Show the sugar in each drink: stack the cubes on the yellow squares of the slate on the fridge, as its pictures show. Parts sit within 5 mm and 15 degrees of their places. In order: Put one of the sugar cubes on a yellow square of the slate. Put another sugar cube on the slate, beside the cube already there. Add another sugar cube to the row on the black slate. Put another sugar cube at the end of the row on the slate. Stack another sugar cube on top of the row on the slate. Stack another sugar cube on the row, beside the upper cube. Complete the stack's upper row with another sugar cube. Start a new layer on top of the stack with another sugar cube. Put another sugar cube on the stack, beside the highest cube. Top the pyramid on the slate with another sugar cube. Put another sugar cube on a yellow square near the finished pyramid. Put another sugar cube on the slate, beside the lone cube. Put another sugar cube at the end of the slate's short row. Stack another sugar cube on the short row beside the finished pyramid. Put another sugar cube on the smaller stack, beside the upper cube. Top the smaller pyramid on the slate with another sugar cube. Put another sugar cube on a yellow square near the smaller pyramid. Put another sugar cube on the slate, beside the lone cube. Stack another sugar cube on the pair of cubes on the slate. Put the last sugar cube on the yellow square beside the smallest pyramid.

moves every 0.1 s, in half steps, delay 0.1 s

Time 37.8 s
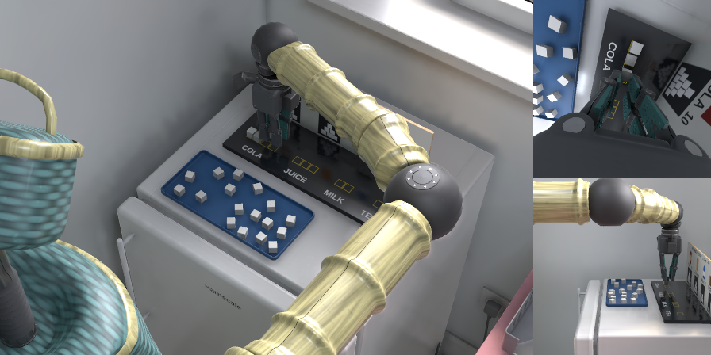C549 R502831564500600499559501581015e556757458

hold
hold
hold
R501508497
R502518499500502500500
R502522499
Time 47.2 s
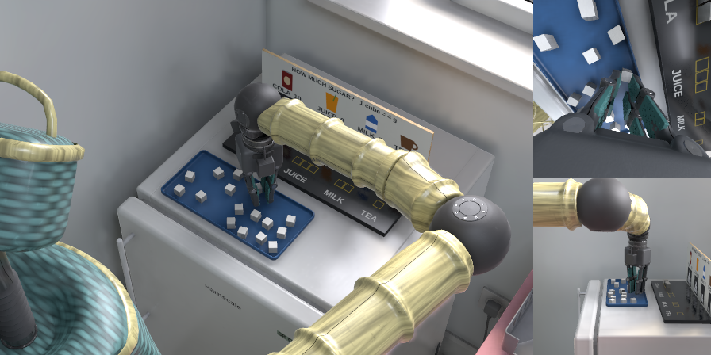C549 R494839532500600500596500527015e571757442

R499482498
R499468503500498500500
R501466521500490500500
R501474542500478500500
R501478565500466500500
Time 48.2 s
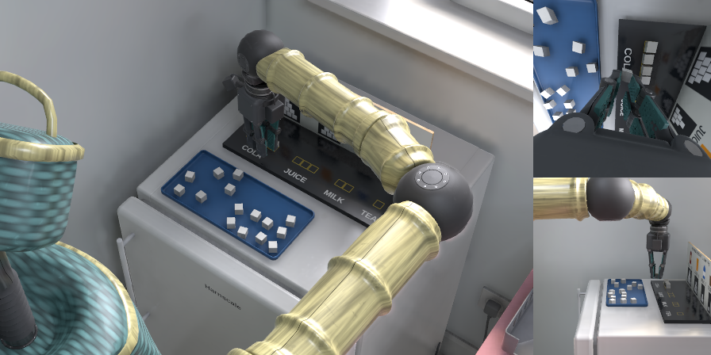C549 R496828558500600499574501567015e559754455

R501504554502474499500
R500504533502482499500
R501502516502490499500
R500502507
hold
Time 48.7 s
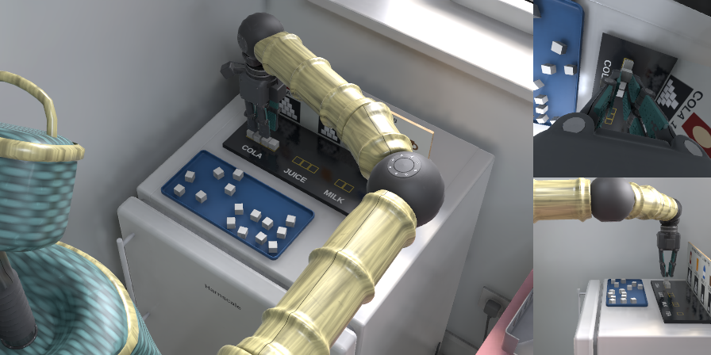C549 R496829568500600499560501580015e550755462

hold
hold
R500510500
R500518500
R500516500
R500510500500502500508
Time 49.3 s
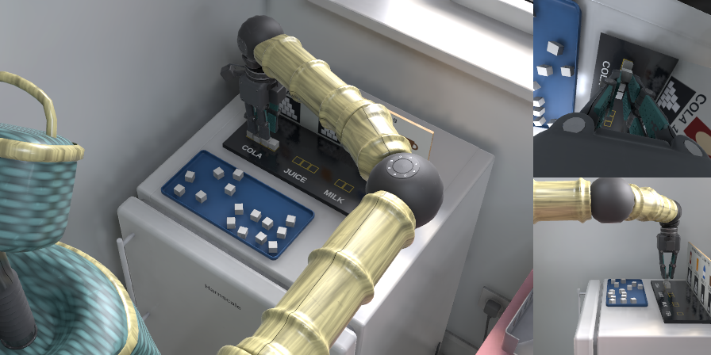C549 R496831569500600500560500580015e550757462

hold
hold
hold
R500498500
R500486500
R497476495
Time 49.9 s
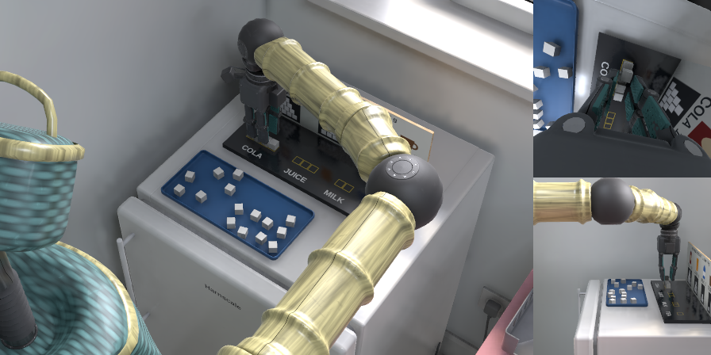C549 R496833569500600500561500579024e550757462

R484480475e514492489
R467490452500502500500e525496479
R452498429500506500500e530496476
R440502410500506500500
R434510400498506501500
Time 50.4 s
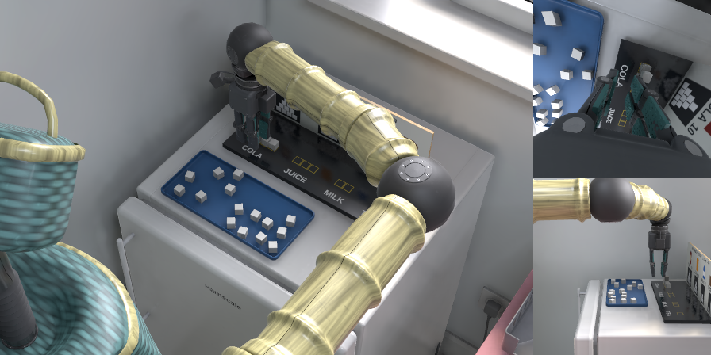C549 R489829559500600500563499578024e554755459

R434516400498506501500
R437520409498506501500
R445520421498506501500e511508491
R460516440e503514498
R475514461496502500500
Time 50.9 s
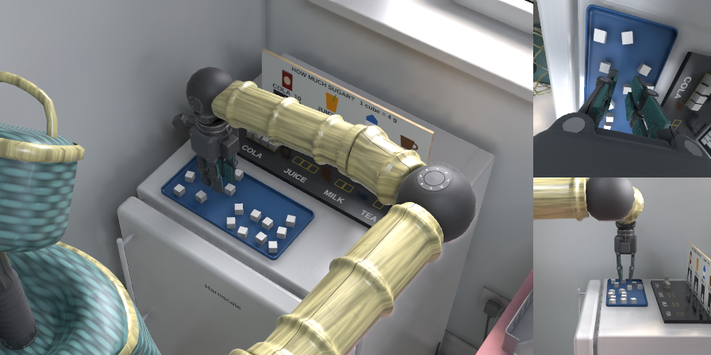C549 R472832534500600501567499574024e560754454

R486508483
R493506493498502501500
hold
hold
hold
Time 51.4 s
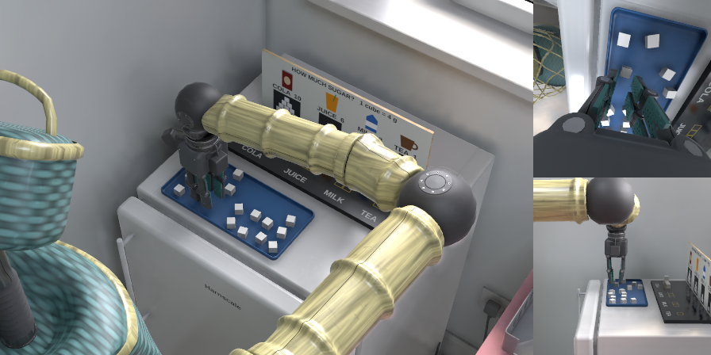C549 R469835528500600500568500573024e560755453

hold
R498510501
R498518501
R498518501
R498514501500500500490
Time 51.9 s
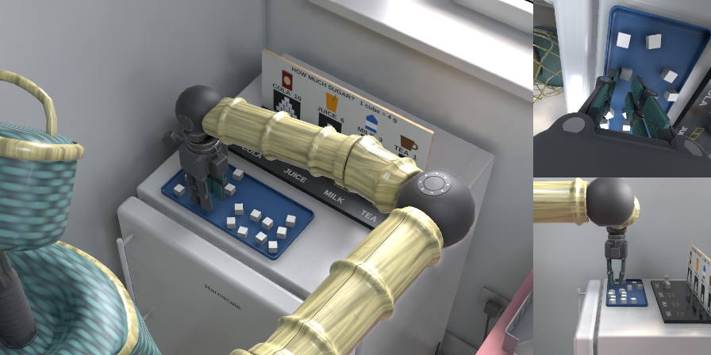C549 R469837529500600499568500573024e560756454

hold
hold
hold
R500496500
R500482500
R504468502
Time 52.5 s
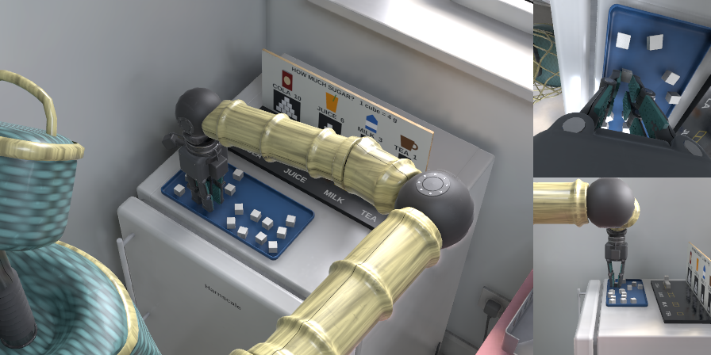C549 R468838529500600499568500573015e560757454

R517466520
R535470544500498500500
R553472568500494500500
R568474585500492500500e497498502
R575478592502492499500e491506508
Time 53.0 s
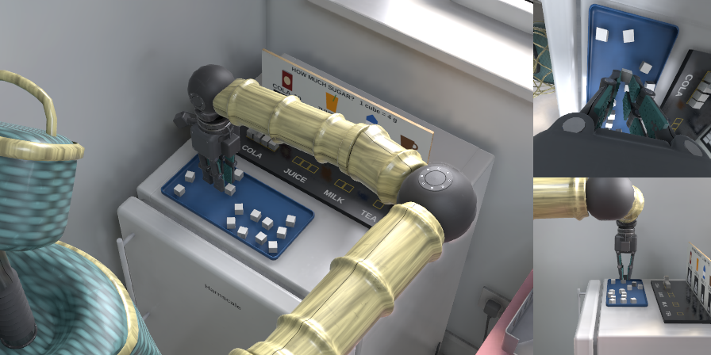C549 R476830538500600499567501575015e560753454

R574484590502492499500
R570492584502494499500
R559498574502494499500
R542502554
R530504536502498499500
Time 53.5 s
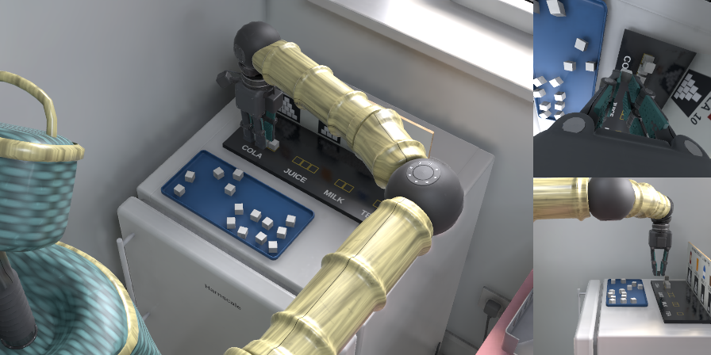C549 R494827559500600499562501578015e555754458

R514504517502498499500
R504502507
hold
hold
R498508501
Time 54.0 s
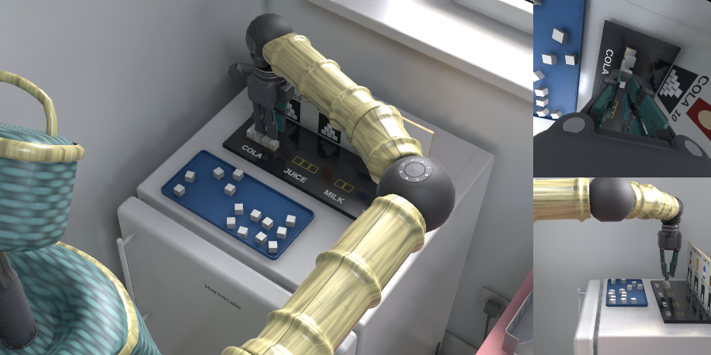C549 R500828566500600499560501580015e553755459

R498516501
R497520499
R499518498
R502512499
R500508500500500500508
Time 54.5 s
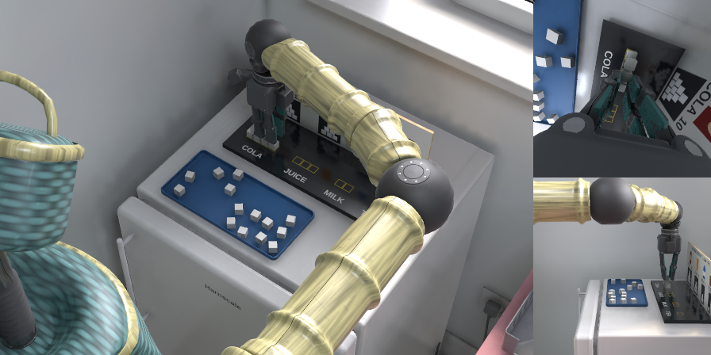C549 R499831566500600499560500580015e553757460

hold
hold
hold
R500498500
R500488500
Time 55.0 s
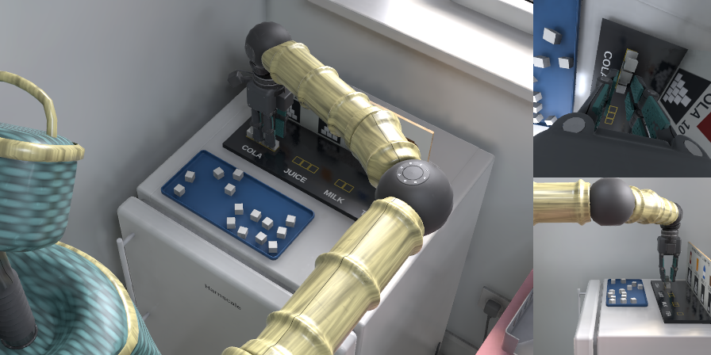C549 R499833566500600499560500580024e553757460

R497478495
R486480471500496500500
R471492443500492500500
R459508422500488500500
R454520413500484500500
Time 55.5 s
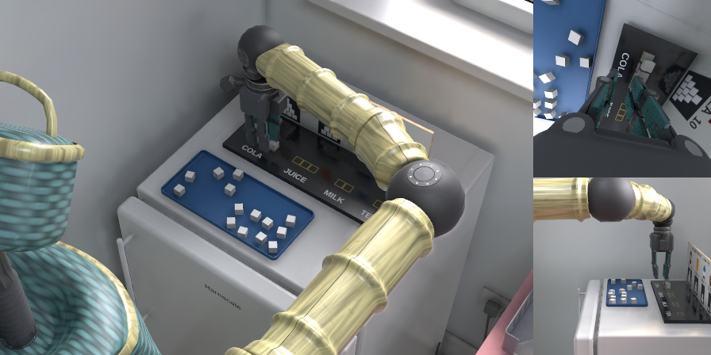C549 R495829557500600500557500582024e556754457

R463524431498488501500
R475522454498492501500
R488516477
R494508490
hold
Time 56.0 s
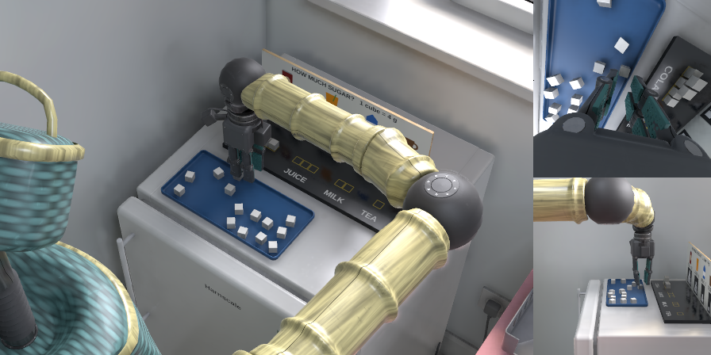C549 R488834544500600500550499587024e562755452

hold
hold
R500512500
R500522500
R500522500
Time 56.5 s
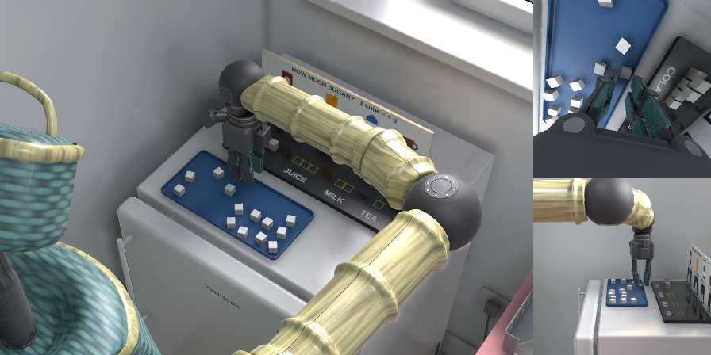C549 R488836543500600500550500587024e562755452

R500514500
hold
hold
R498500501500500500490
hold
